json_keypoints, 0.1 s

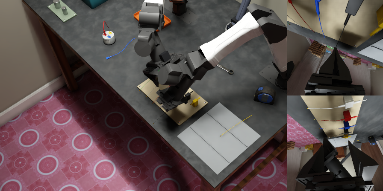R 441 34 916, 0 58 -82, -100 1 0, 75. L 492 109 847, 53 -17 -83, -2 98 -21, 1. Camera 947 675 1933, -32 -50 -81, -77 63 -9
{"right": {"points": [441.1, -34.8, 1014.3, 488.8, 34.1, 916.2, 393.8, 34.7, 916.4]}, "left": {"points": [428.8, 129.7, 947.3, 491.6, 119.5, 845.0, 492.0, 99.2, 849.4]}}

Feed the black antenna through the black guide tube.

{"right": {"points": [441.2, -34.9, 1014.3, 488.8, 34.1, 916.1, 393.8, 34.6, 916.4]}, "left": {"points": [428.5, 129.6, 947.9, 491.3, 119.3, 845.6, 491.7, 99.5, 849.9]}}
